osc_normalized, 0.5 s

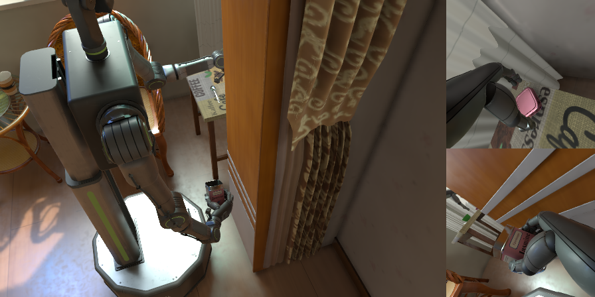R 357 0 462, -9 97 -24, 99 6 -14, 67, tips 18 13 148, 25 98 149, 5 98 149, -15 98 145, -32 97 130. L 660 422 657, 16 19 -97, -79 61 -1, 103, tips 18 3 148, 28 -118 149, 8 -117 149, -12 -49 76, -25 -46 70. Camera 140 -957 1950, 17 62 -76, 95 -31 -4

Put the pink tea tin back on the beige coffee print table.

[0.000, 0.000, 0.000, 0.000, 0.000, 0.000, 0.09, 0.000, 0.000, 0.000, 0.000, 0.000, 0.000, 0.000, 0.000, 0.000, 0.000, 0.000, 0.000, 0.000, -0.010, 0.003, -0.597, -0.396, 0.062, -0.159, 0.022, -0.374, -0.75, 0.000, 0.000, 0.000, 0.000, 0.007, 0.000, 0.000, 0.000, 0.000, 0.000, 0.006, 0.015, 0.000, 0.000, 0.000]
